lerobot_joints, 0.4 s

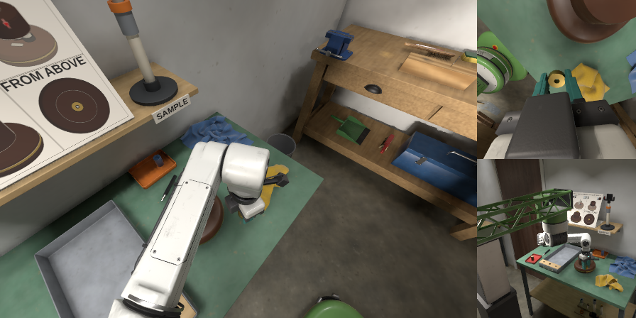R joints -71 65 104 124 -61 -93 -134, 636 13 129, 1 0 -100, 98 -20 1, 33. Torso joints 519. Base. Head -40 53. Camera 499 148 632, 46 -38 -80, -64 -77 0
{"j1.pos": -71.1, "j2.pos": 64.6, "j3.pos": 104.0, "j4.pos": 123.9, "j5.pos": -61.1, "j6.pos": -93.0, "j7.pos": -133.7, "grip.pos": 35, "t1.pos": 519.4, "forward.pos": 0.0, "left.pos": 0.0, "turn_left.pos": 0.0, "pan.pos": -40.0, "tilt.pos": 53.4}

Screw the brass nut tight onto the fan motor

{"j1.pos": -70.7, "j2.pos": 67.5, "j3.pos": 92.8, "j4.pos": 117.5, "j5.pos": -68.6, "j6.pos": -97.8, "j7.pos": -140.5, "grip.pos": 17, "t1.pos": 519.2, "forward.pos": 0.1, "left.pos": -0.1, "turn_left.pos": 0.0, "pan.pos": -40.0, "tilt.pos": 53.4}
